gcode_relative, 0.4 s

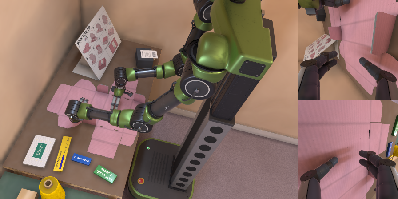R 416 -38 36, 1 56 -83, 1 83 56, 51, tips 0 -33 145, 12 34 147, -12 34 147. L 582 48 99, 4 -82 -57, 15 56 -81, 53, tips 0 36 145, 12 -35 146, -12 -35 146. Base. Camera 213 877 1372, 1 -62 -79, -97 -20 14

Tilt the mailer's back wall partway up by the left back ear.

T1 G91 G1 X0.0 Y0.0 Z0.0 A0.0 B0.0 C0.0 S82.3
T2 G91 G1 X-6.2 Y-1.0 Z-16.6 A-7.2 B-3.0 C0.3 S53.7
